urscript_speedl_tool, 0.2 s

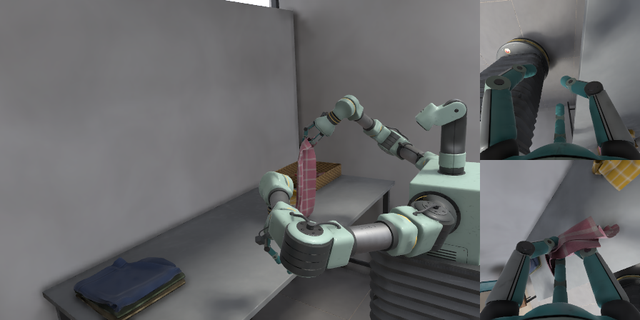R 271 312 1531, -67 64 37, 56 77 -31, 0, tips 0 -9 146, 3 5 146, -7 5 143. L 82 542 939, 3 99 10, -97 1 23, 63, tips 0 10 147, 43 -25 147, -50 -29 147. Base. Camera 1492, -2 24 97, 100 8 0

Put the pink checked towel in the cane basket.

speedl(in_tool([-0.007, -0.095, -0.104, -0.23, 0.11, 0.11]), a=5) # right
rq_move(176) # right
set_thumb([0.000, 0.000, 0.000]) # right
set_index([0.000, 0.000, 0.000]) # right
set_middle([0.000, 0.000, 0.000]) # right
speedl(in_tool([0.000, 0.000, 0.000, 0.00, 0.00, 0.00]), a=5) # left
rq_move(143) # left
set_thumb([0.000, 0.000, 0.000]) # left
set_index([0.000, 0.000, 0.000]) # left
set_middle([0.000, 0.000, 0.000]) # left
set_base([0.000, 0.000, 0.00])
